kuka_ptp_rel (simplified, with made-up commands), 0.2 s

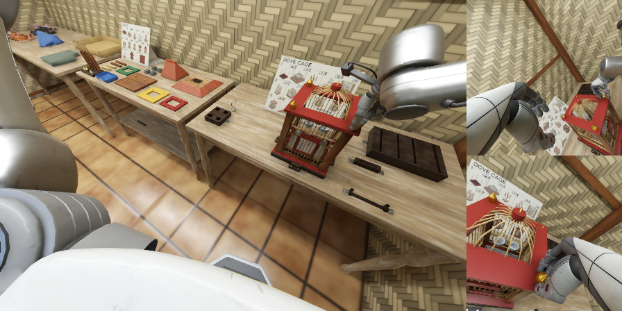R joints 123 64 -119 129 73 -73 122, 611 -220 278, 0 0 -100, 83 -56 0, 19, tips 15 31 134, 27 66 136, 7 66 136, -11 46 60. L joints 108 74 -63 101 113 -58 11, 634 148 581, 22 -26 -94, -60 72 -34, 42, tips 14 -22 134, 25 -80 135, 7 -80 135, -11 -80 131. Torso joints 669. Base. Camera 129 23 583, 61 20 -77, 31 -95 0

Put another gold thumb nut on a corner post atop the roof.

R: PTP_REL {A1 -0.37, A2 1.23, A3 0.17, A4 0.78, A5 -1.76, A6 1.64, A7 -2.66}
R: GRIP(20.5)
R: SET_index({index_x 0.4, index_y 1.5, index_z 0.5})
R: SET_middle({middle_x 0.0, middle_y 1.4, middle_z 0.6})
L: PTP_REL {A1 0.05, A2 0.00, A3 0.00, A4 0.06, A5 -0.03, A6 0.00, A7 0.08}
